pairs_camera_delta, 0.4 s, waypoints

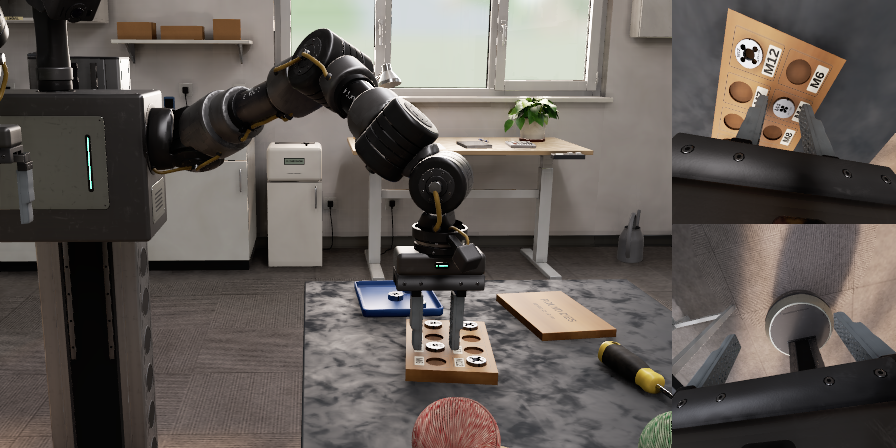R -485 -13 1029, 0 98 22, -100 0 -3, 110. L 130 151 982, -1 98 22, -100 0 -4, 38. Camera 1243, 0 -98 -22

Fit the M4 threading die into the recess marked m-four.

R: position x=+0 y=+0 z=+0 | L: position x=+0 y=-3 z=-1 rotation rx=-0.3 ry=+0.1 rz=-0.3 grip=-4
